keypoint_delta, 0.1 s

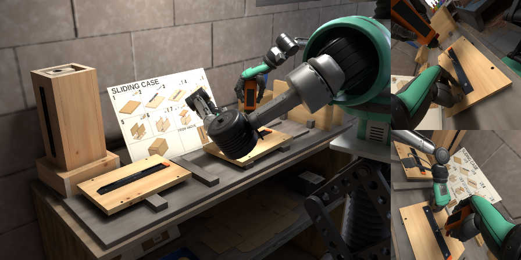R 178 411 1262, -6 100 1, -98 -6 21, 37, tips 10 18 124, 22 69 126, 4 71 126, -13 74 122, -28 66 109. L 89 561 1220, 3 100 4, -73 5 -69, 9, tips 15 -29 125, 15 -64 125, 6 -44 74, -10 -40 66, -21 -39 60. Base. Camera 1454, -1 38 92, 100 3 0

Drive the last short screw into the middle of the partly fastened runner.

R499502501486500503516502497t500523495i499489497m500492497r501498499l500501500 L499509499500501498506500504t499501500i499499499m500500499l500500500 B500500500
